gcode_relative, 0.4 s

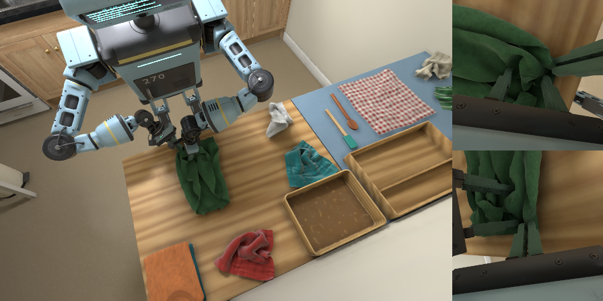R 328 -61 824, 42 42 -80, -1 -88 -47, 4. L 375 -28 821, -6 -24 -97, -100 1 6, 50. Base. Camera 888 6 1704, -45 13 -88, 37 93 -5

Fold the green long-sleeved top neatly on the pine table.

T1 G91 G1 X0.0 Y0.0 Z0.0 A0.0 B0.0 C0.0 S6.1
T2 G91 G1 X0.3 Y0.0 Z0.2 A0.0 B0.0 C0.0 S36.2
